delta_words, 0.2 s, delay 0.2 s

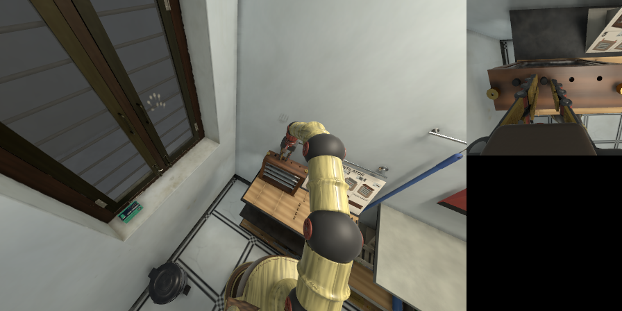R 352 848 676, 4 100 7, 84 0 -55, 26. Base. Camera 1157, 0 77 63, 100 0 0

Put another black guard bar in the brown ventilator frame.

R right 31 up 51 near 46 tipaway 0 B500500500
